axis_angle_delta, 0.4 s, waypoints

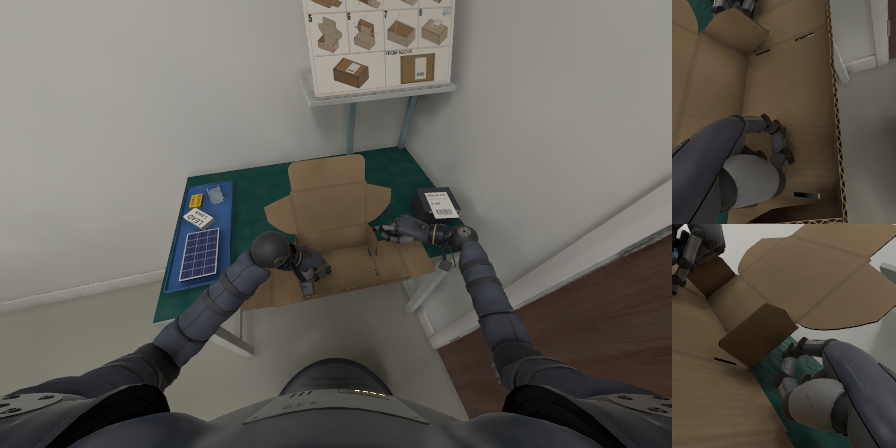R 542 -163 760, 23 55 -80, 33 73 59, 0, tips 33 78 94, 29 109 121, 5 40 64, -10 38 59, -22 37 55. L 387 78 776, -13 18 -98, -66 72 22, 0, tips 32 -78 94, 29 -110 121, 6 -40 64, -10 -38 58, -22 -37 55. Base. Head 0 52. Camera 122 2 1369, 62 0 -79, 0 -100 0

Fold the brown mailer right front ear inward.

right position: -2.9 -4.6 0.2; rotation: -0.34 0.19 -0.92 4.6; thumb: 0.0 0.1 0.1; index: 0.0 0.1 0.0; middle: 0.0 0.0 0.0; ring: 0.0 -0.1 0.1; little: 0.0 0.0 0.0
left position: 0.0 0.0 -0.8; rotation: 0.79 0.61 -0.02 2.5; thumb: 0.0 0.0 0.0; index: 0.1 -0.9 -0.4; middle: 0.0 0.0 0.0; ring: 0.0 0.0 0.0; little: 0.0 0.0 0.0
base: 0.0 0.0 0.0
head: 0.0 -0.1
